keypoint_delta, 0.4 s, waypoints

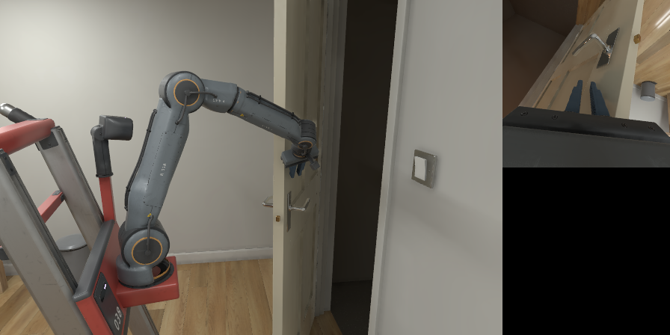R 173 348 1264, 0 68 73, -94 24 -22, 19. Camera 1641, 0 25 97, 100 1 0

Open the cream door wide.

R448501525450506495485493499
